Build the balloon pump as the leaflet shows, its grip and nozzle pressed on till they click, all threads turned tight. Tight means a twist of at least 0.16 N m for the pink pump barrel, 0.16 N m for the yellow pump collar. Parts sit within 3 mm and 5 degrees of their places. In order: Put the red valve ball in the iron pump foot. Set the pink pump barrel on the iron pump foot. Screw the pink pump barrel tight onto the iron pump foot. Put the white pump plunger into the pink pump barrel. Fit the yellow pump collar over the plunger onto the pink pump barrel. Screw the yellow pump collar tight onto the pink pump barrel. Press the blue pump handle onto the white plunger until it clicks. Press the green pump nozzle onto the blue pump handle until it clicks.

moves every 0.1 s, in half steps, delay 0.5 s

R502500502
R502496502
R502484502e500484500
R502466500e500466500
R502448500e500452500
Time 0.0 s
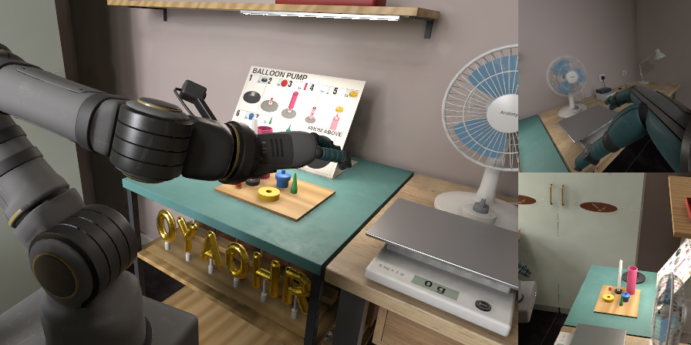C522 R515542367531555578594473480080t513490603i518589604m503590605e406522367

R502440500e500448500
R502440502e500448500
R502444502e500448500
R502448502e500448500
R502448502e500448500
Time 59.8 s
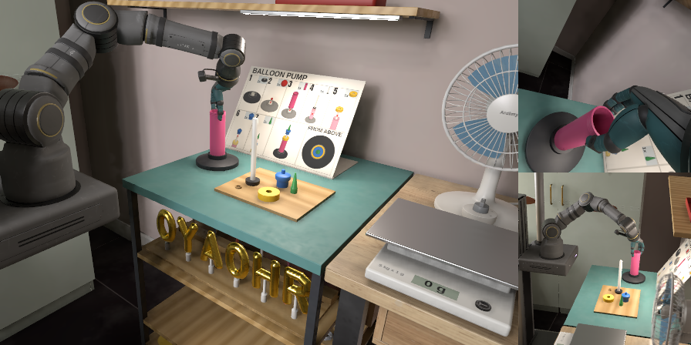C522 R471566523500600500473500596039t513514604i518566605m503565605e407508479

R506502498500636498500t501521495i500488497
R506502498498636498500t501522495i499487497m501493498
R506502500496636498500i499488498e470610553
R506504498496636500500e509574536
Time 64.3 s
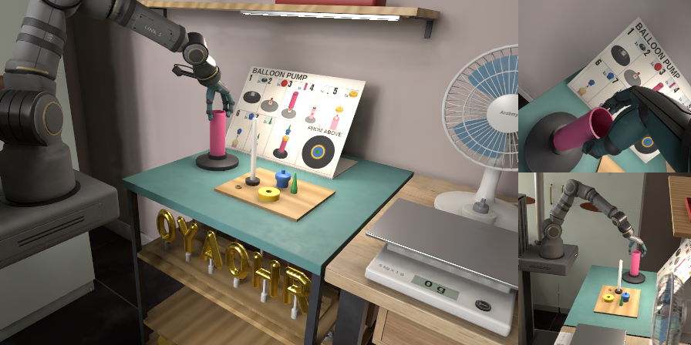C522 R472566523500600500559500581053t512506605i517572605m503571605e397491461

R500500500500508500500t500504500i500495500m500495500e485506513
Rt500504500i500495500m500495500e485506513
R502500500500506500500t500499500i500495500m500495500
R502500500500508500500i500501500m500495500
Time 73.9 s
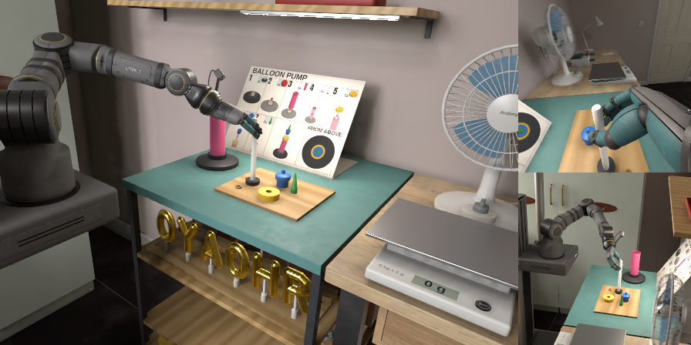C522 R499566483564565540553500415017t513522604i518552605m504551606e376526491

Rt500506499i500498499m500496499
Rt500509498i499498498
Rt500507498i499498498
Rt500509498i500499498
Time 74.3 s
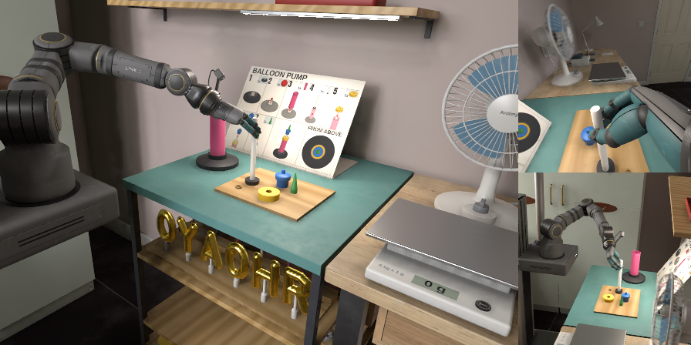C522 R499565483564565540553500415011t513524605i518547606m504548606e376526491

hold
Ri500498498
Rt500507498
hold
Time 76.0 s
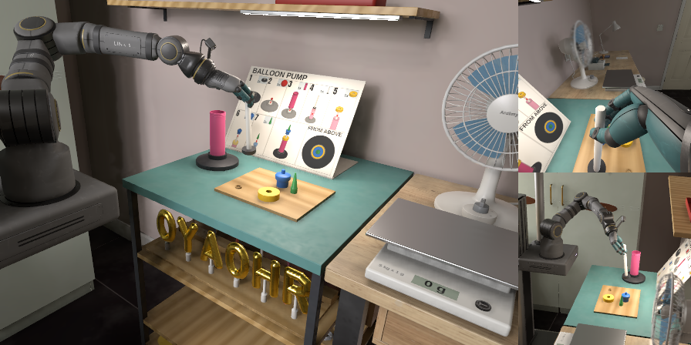C522 R493546492556566550567500426008t513526604i518546605m504547606e370516485

R451460582498474502500e488496490
R457484576498476502500
R470510557498480502500t499507498i499497499
R483524535498486502500t499506499i499498500
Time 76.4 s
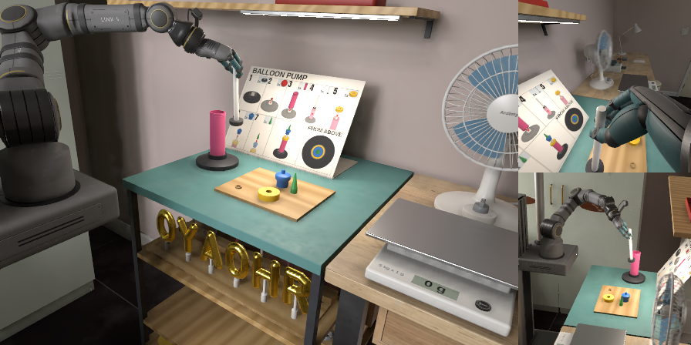C522 R484529503545568557579500438008t514526604i518545605m503546606e365511480

R493522516500492502500
hold
Ri500497499
hold
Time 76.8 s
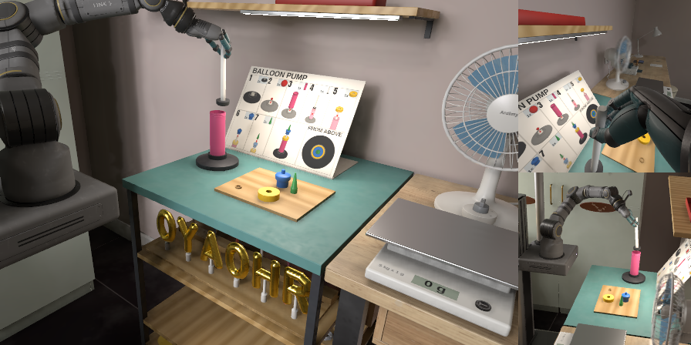C522 R475521517535570562587500451007t514526604i518545605m503546606e363510477

R502500498
hold
R500500500494500496500
R500502504490500494500
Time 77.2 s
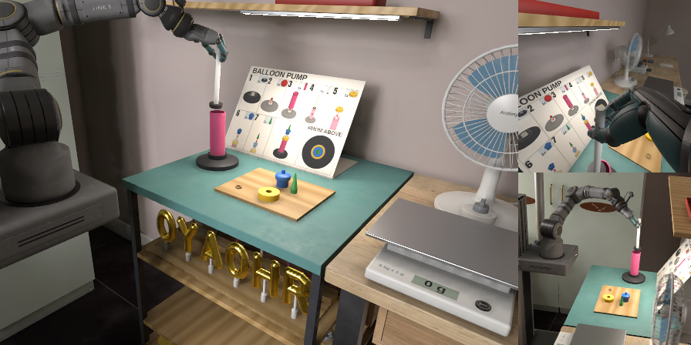C522 R472524522531571563590500457008t513525605i517546605m503546606e362510477

R500502506486500491500
R502502504488500494500
R502502502492500496500
hold
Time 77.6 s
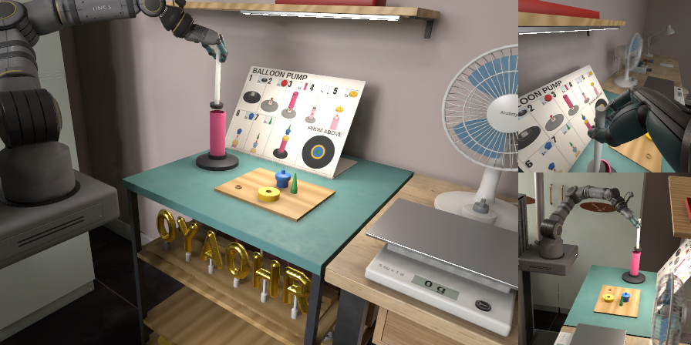C522 R472524522531571564590500457008t513525605i517545605m503546606e361510476

hold
hold
R502502498
R500504496
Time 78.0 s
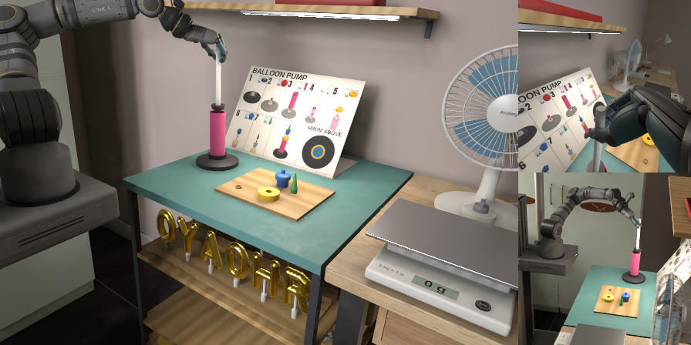C522 R472525522534574559590493457008t513525605i517545605m503546606e361512478

R500508496
R500510498
R502512500
R502514500
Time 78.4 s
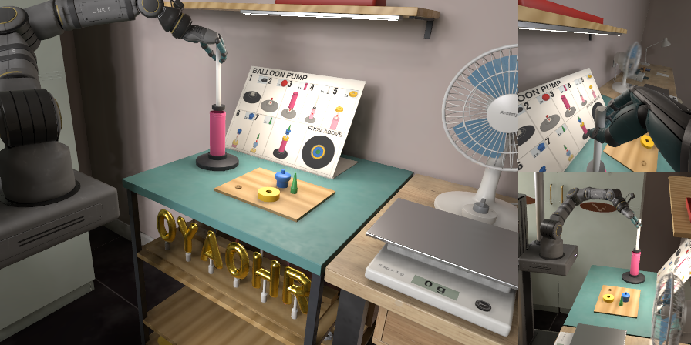C522 R472525522534574558590492457008t513525605i517545605m503546606e361513478

R502514498
R502512498
R502510500
hold
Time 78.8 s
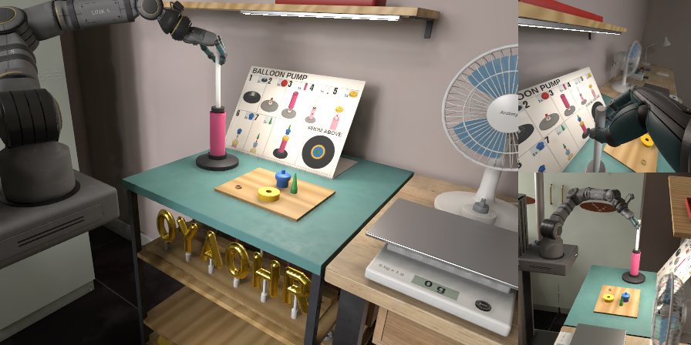C522 R472526522534574558590492457008t513525605i517545605m503546606e360513478

hold
hold
R502522498
R502546500
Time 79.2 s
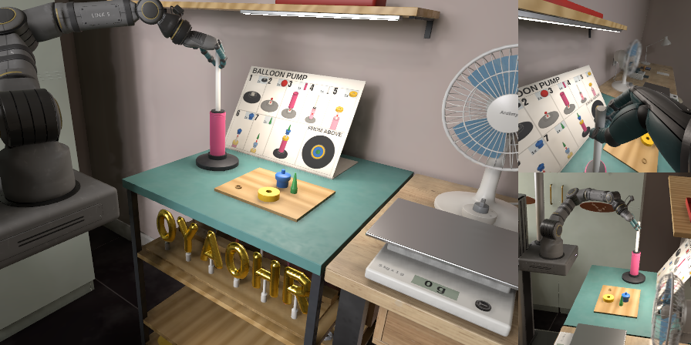C522 R472529522534574558590492457008t513525605i517545605m503546606e360513478

R504574500t498506498i500498499
R504590502498500500500e494518510
R504594500e496518510
R504590500e498516510
R504574498
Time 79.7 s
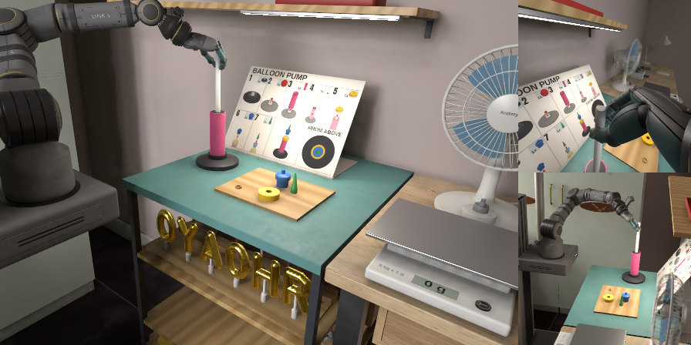C522 R472530522534574558590492457008t513525605i517545605m503546606e359514478

R502556498
R502540500
R502528500
R502516500
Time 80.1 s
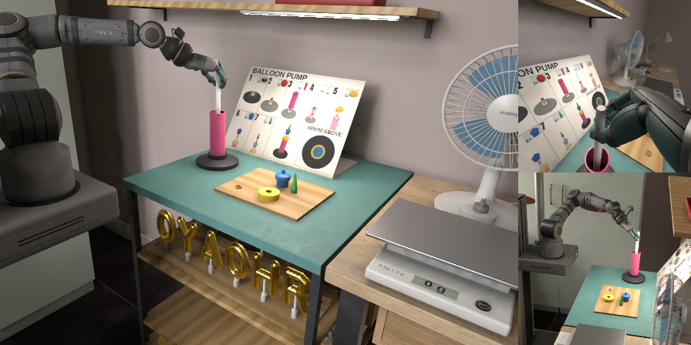C522 R472545523534575557590491457008t512525604i518546605m503546606e358516479

hold
hold
Rt499507498m501495497
R502502500t499508498i500497499
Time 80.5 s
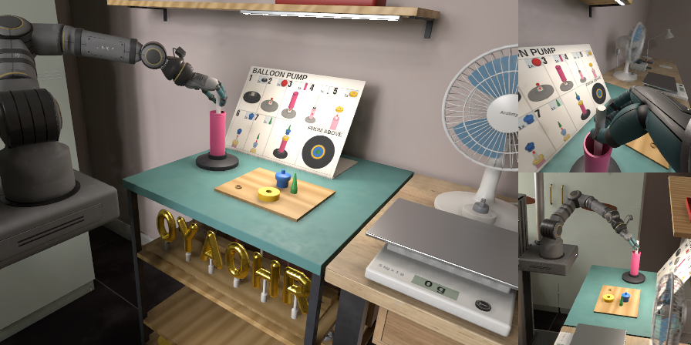C522 R472556522534575557590491457008t512525604i518546605m503546606e358517480

Rt500506498i500498499m500496498
R502500500t500502500i500499500m500499500
R504498498t500499500i500501500m499500500
Rt499498500i500502500m500501500
Rt499498500i500502500m500502500
R502498500t500498500i500503500m500503500
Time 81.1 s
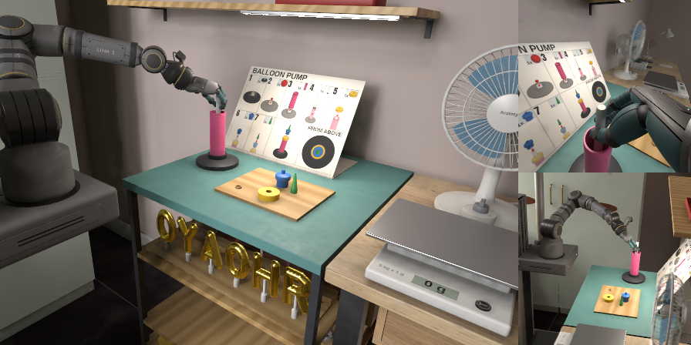C522 R472558522534575557590491457008t513525604i518545605m503546605e359517480

R500496498t500495500i500508500m500507500
R491482484498496502500t500490500i500514500m500514500
R479468467492492504500t500486500i500518500m500518500
R462460442486484507500t500483500i500519500m500519500
R451466426482476509500t500482500i500519500m500518500
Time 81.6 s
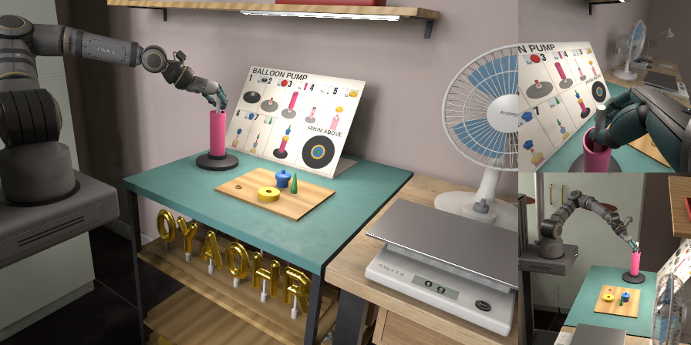C522 R473558522534575557590491457012t513523605i518547605m503548606e359517480

R451482418478470511500t500481499i500519500m500518499e477436415
R461496420478466509500t500486499i500515500m500518500e491440418
R483504429476464509500i500511499e517438425
R509504434478462507500t500497499e547432430
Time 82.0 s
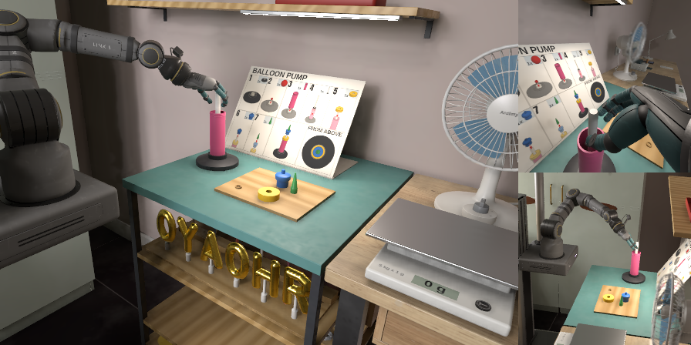C522 R470554519532577556591491460038t513512605i518563605m503564606e357515478

R548500438480464505500
R582494441484468503500
R606488444490476504500
R614488444494482502500
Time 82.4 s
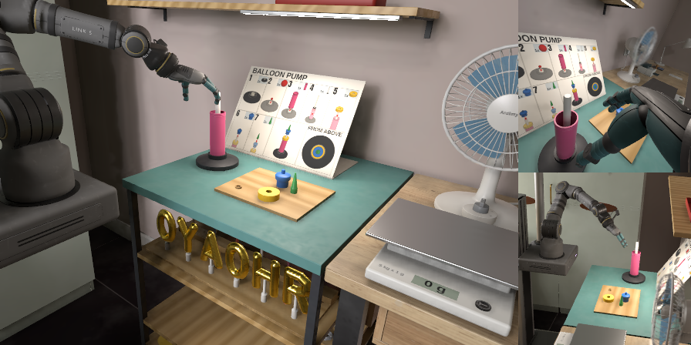C522 R461551505518585550597492478080t513492604i518586605m503586606e353504464

R612492442498488502500
R604496440
R592498442
R580500445502502500500
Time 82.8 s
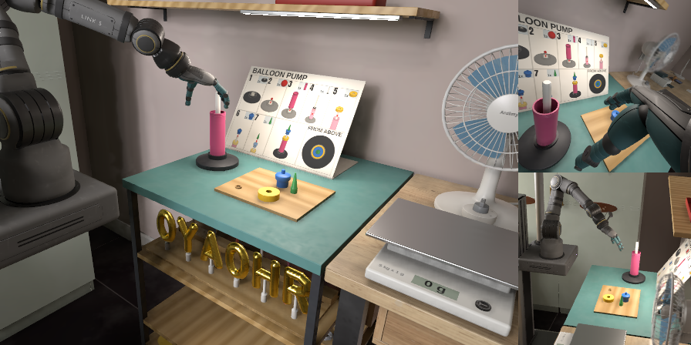C522 R467551495506590543600494498080t513490603i518588605m503590606e366491452

R578506447500504500500
R580516445498508500500
R586528443492512502500
R588540443486516501500
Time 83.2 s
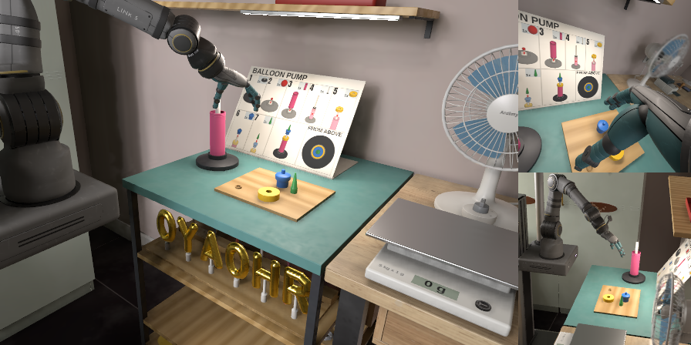C522 R488550483501591540600496507080t512490603i518588605m503590606e389484441

R580552453478520503500
R567560465474522503500
R545570476470524503500
R523578485470522503500
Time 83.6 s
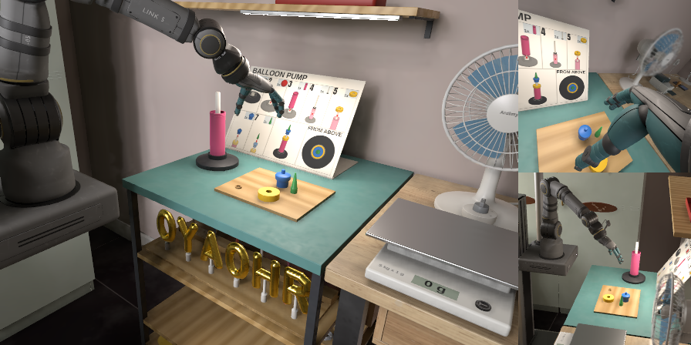C522 R503551474501591540600497504080t512490603i518588605m503590606e404486427

R496588494470518503500
R478594501470514505500e520512551
R466596505472510505500e516514549
R466590505476508505500
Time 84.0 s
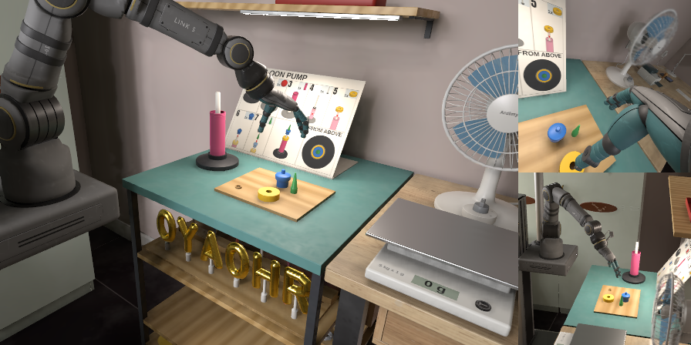C522 R516561465503596529600499493080t512490603i518588605m503590606e417491426

R472576505482504503500
R482558503488502504500
R492536502
R498516500
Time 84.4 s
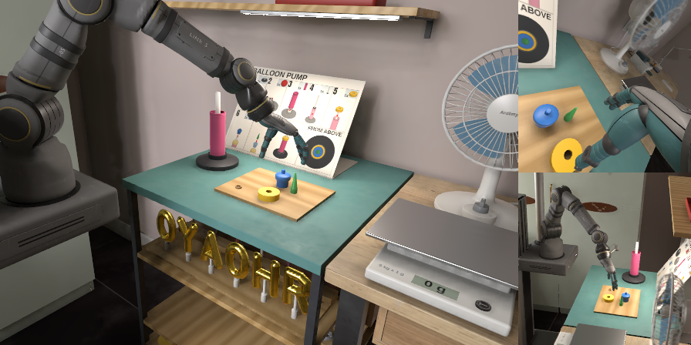C522 R516575463503599513599500484080t512490603i518588605m503590606e423494435

hold
R500500500
hold
hold
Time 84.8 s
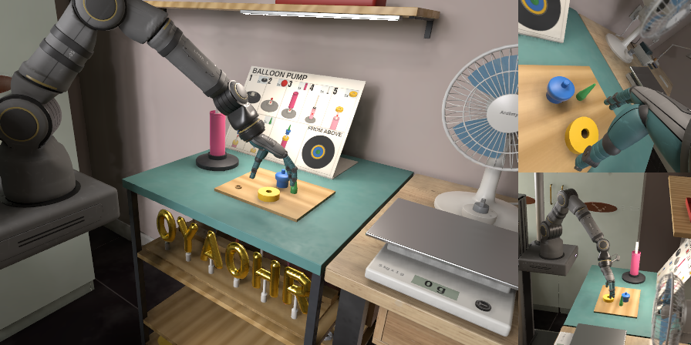C522 R511590464500600500598500480080t512490603i518588605m503590606e426496442

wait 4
R498518500t500503501i500499500m500499499
R496534500t500510502i500495501m500495500
R496542500t500509501
R498536502i500498500m500495500
R500524502t500504500i500501499m500496500
Rt500504500i500503499m500496500
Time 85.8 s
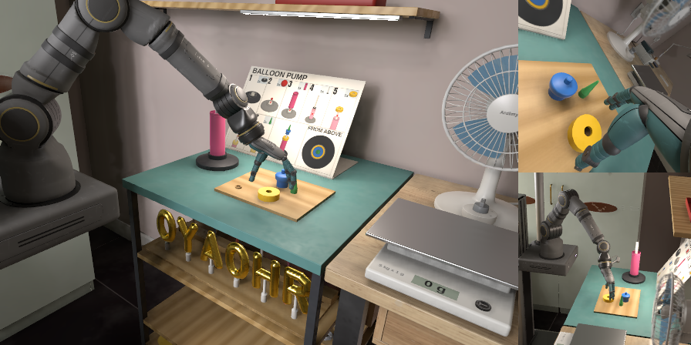C522 R511591464500600500598500480080t512490603i518588605m503590606e427497443

Rt500505500i500503498m500495500
R500500500t500505500i500504498
Rt500505500i500508498m500495500
Rt500505500m500495500
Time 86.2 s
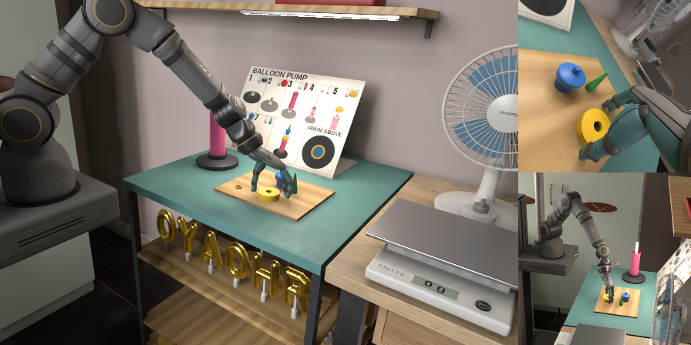C522 R510598464500600500598501480070t513499605i518579607m503584605e428499445

Rt500504500m500495500
Rt500504500m500495500
Rt500504500m500495500
Rt500504500m500495500
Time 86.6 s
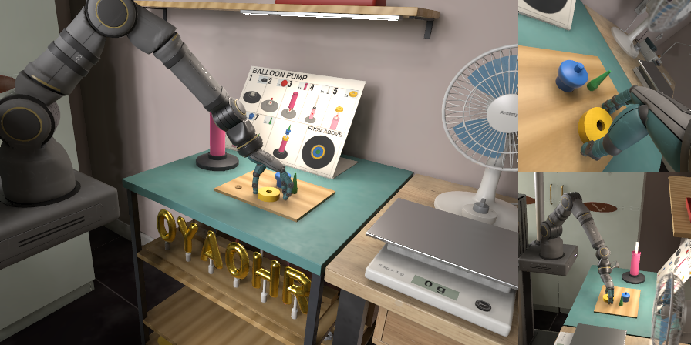C522 R510599464500600500598500480062t513504605i518579607m503579605e429500446

Rt500501500i500499501m500499500
Rt500506499i500495501m500498499
Rt500512499i500492502m500497499
Rt500513499i500493502m500495499
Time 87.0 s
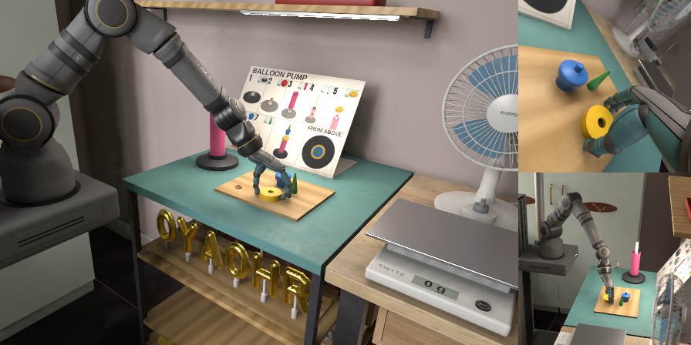C522 R510599464500600500598500480059t513508605i518587605m503574605e429500446

Ri500494501m501492499
R500494500i500496501m501490499
R500472506i500497500
R499446514500498500500t500510498
R493420534
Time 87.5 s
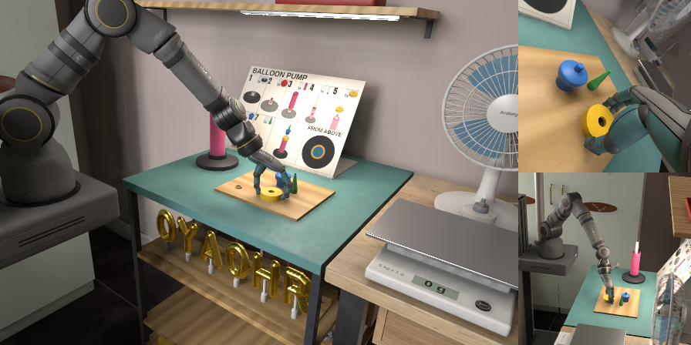C522 R510599464500600500598500480052t513513604i518581607m503574605e429500446

R484404551500496500500
R475400571
R471402579500496500500
R467408587500496502500
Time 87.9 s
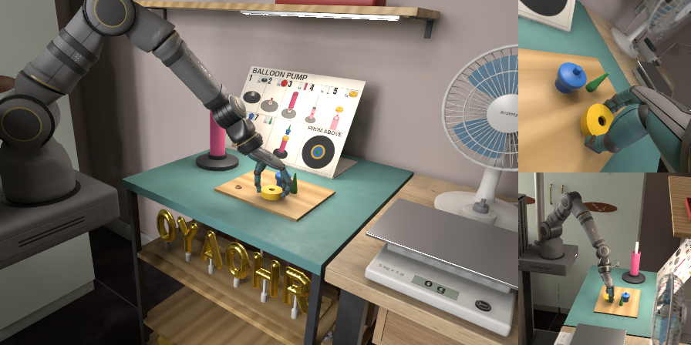C522 R510596464500600500598500480049t513513605i518577607m503574605e428499445

R465410587500496502500
R463410587500496500500
R461410587500494500500
R457412586500494500500t499511499m500490499
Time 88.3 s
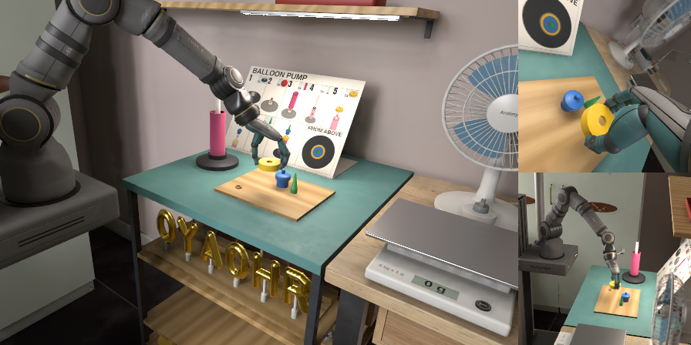C522 R508582472500600500598500482049t513513604i518577607m503574605e422494443

R453414584500494500500e488496510
R445420584500494500500
R437426584
R427436583500494500500
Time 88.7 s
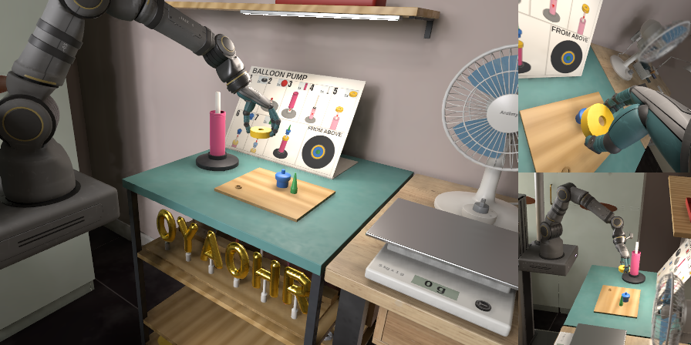C522 R501564489500600500599500484049t513513604i518577607m503574605e416492445

R419448581
R417466575500494500500
R421486565
R440508548500496500500
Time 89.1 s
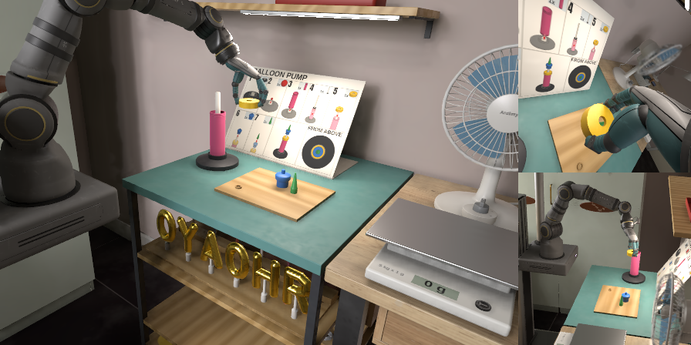C522 R492549504500600500599500488049t513513605i518577607m503573605e413491447

R461524530
R481522513
R494512506500498502500
hold
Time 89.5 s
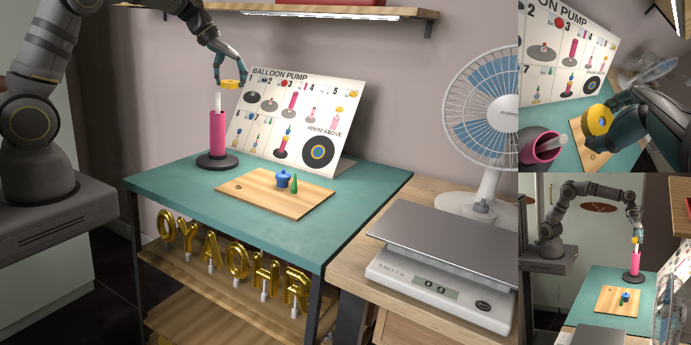C522 R478541518500600500600500491049t513513605i518577607m503573605e410490450

hold
hold
R500502498
R500506498
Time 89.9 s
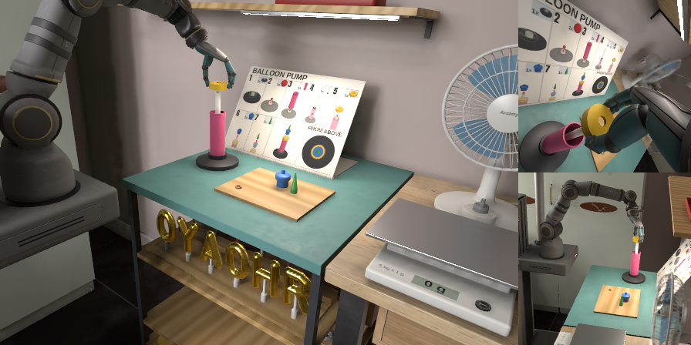C522 R471544523500600500600500493049t513513605i518577607m503573605e409491452

R498510498
R500512500t498511498m501490499
R500512500
R502514500
R502514500
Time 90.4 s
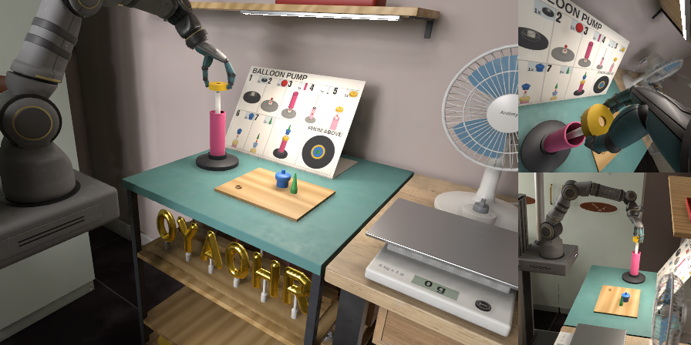C522 R470544523500600500600500493049t513513605i518577607m503573605e409491453

R500514500
R500512500
R500512500
R502512500
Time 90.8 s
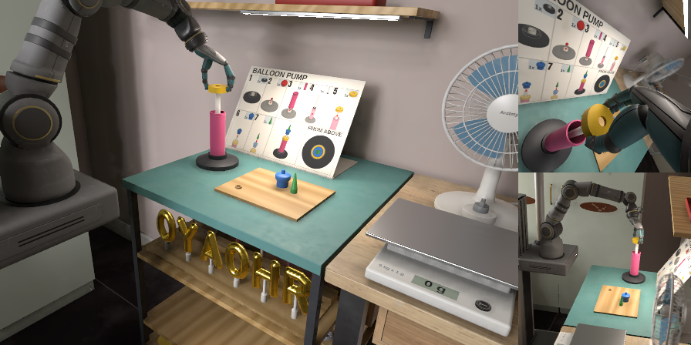C522 R470546523500600500600500493049t512513604i518577607m503574605e409491453

R502514498t501511498
R502514498
R502514498
R502512500
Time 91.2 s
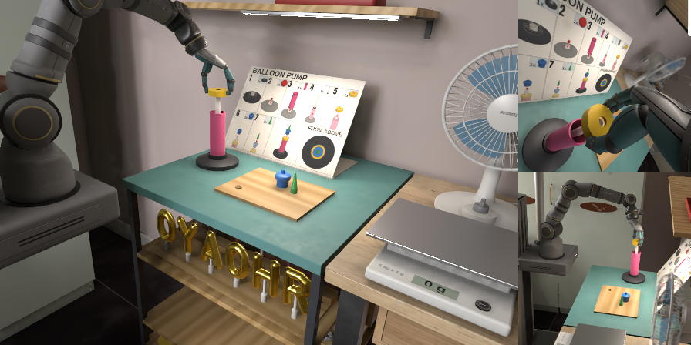C522 R470548523500600500600500493049t512513604i518576607m503574605e409491453

R500512500
R500514500
R500514500
R502514500
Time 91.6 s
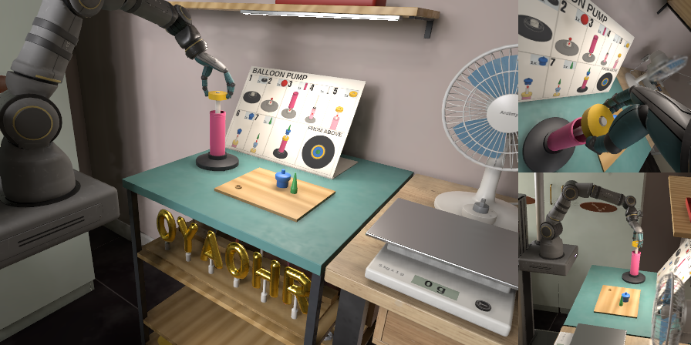C522 R470551523500600500600500493049t512513604i518576607m503574605e409491453

R502514500
R502512500
R500512500
R500512500
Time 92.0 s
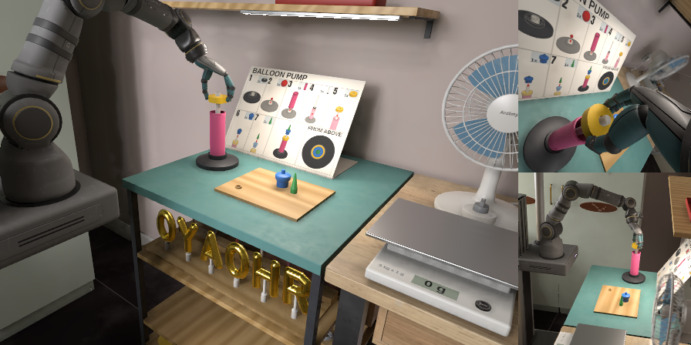C522 R470553523500600500600500493049t512513604i518577607m503574605e409491453

R500514498
R502514498
R502514500
R502512500
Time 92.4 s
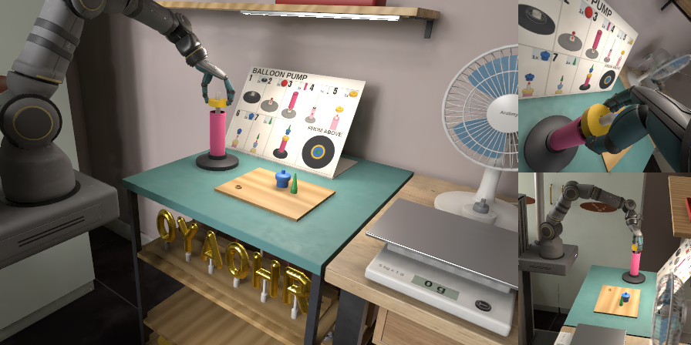C522 R470556523499600500600501493049t512513604i518577607m503574605e410491454

R500512500
R500512500
R500514500
R502512500
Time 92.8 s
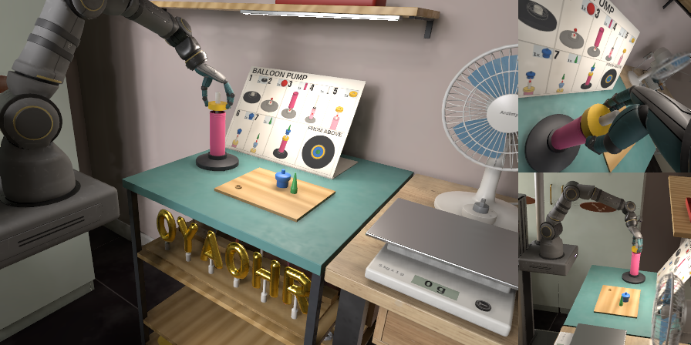C522 R470558523500600500600500493049t512513604i518577607m503574605e410492454

hold
R502498500
hold
hold
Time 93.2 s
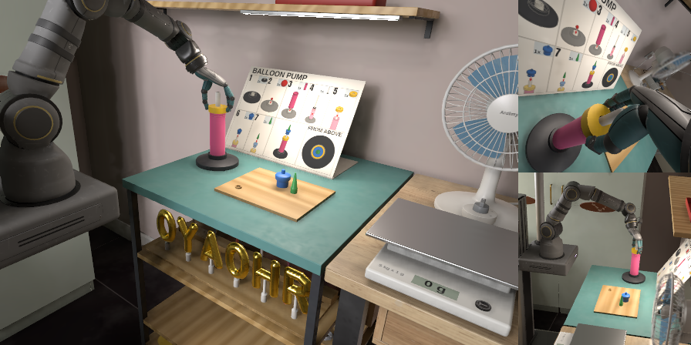C522 R470560523500600500600500493049t512513604i518576607m503574605e410492454

hold
hold
hold
R508500500500512500500t501514498i500497500m500489498
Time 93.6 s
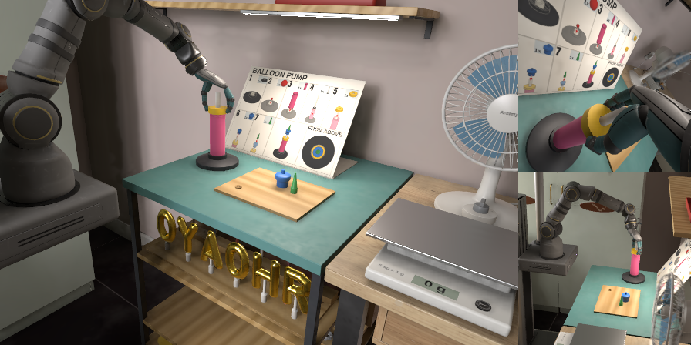C522 R470561523500600500600500493049t512513604i518576607m503573605e411492455

R514500499500526500500t502518497i500494500m500488498
R516500499500550500500t502519497
R512500498500572500500i500497501
R510500498500588498500t502521496
R508502496498594498500t502522496m501491499
R506502496498596498500
